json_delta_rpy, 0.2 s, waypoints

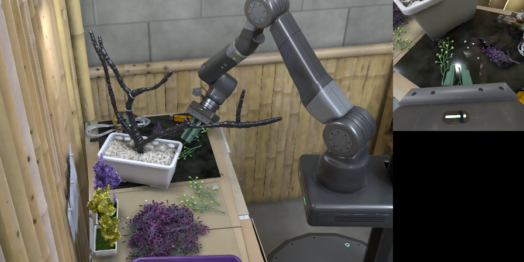R 544 -203 768, 56 53 -64, 68 -73 0, 14. Base. Camera 475 1307 1906, 2 -81 -59, -100 -2 0

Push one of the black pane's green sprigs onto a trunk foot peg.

{"arm": {"position": {"x": -0.2, "y": -0.3, "z": -7.2}}, "base": {"forward": 0.0, "left": 0.5, "turn_left": 0.0}}
